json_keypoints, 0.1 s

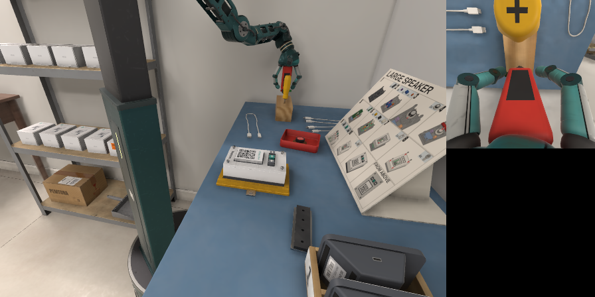R 609 -33 984, 0 0 -100, -21 98 0, 60, tips 0 -38 152, 33 19 153, -33 19 152. Base. Camera -290 -746 1239, 52 71 -48, 81 -59 0
{"arm": {"points": [608.9, -32.4, 1104.3, 617.0, -71.5, 984.3, 600.2, 6.2, 984.2], "thumb": [0.0, -37.8, 152.5], "index": [33.2, 19.2, 152.5], "middle": [-33.0, 19.1, 152.1]}, "base": [0.0, 0.0, 0.000]}

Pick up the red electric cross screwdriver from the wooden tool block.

{"arm": {"points": [608.9, -32.3, 1104.3, 616.4, -68.7, 984.3, 600.8, 3.5, 984.2], "thumb": [0.0, -33.8, 152.5], "index": [29.7, 17.2, 152.5], "middle": [-30.0, 17.6, 152.2]}}
